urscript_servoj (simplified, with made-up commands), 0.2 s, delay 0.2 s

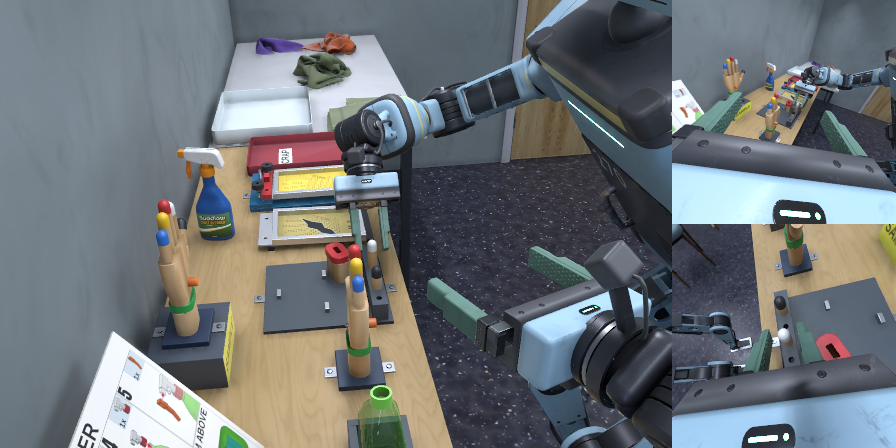R joints 76 46 -49 110 -88 67 -44, 478 -108 79, -1 73 -68, 100 1 0, 35. L joints 37 40 35 125 -61 78 -40, 414 308 305, 40 -91 -8, -91 -40 -6, 110. Torso joints 291. Base. Camera 574 744 636, -4 -86 -51, -100 7 -5
right: servoj([1.3301, 0.7956, -0.8503, 1.9283, -1.5299, 1.1729, -0.7686])
right: rq_move(174)
left: servoj([0.6469, 0.6962, 0.6037, 2.1864, -1.0653, 1.3620, -0.6923])
left: rq_move(0)
set_torso([0.291])
set_base([0.000, 0.000, 0.0000])

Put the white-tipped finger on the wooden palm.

right: servoj([1.3196, 0.7939, -0.8572, 1.9219, -1.5443, 1.1619, -0.7683])
right: rq_move(230)
left: servoj([0.6475, 0.6964, 0.6026, 2.1858, -1.0657, 1.3617, -0.6925])
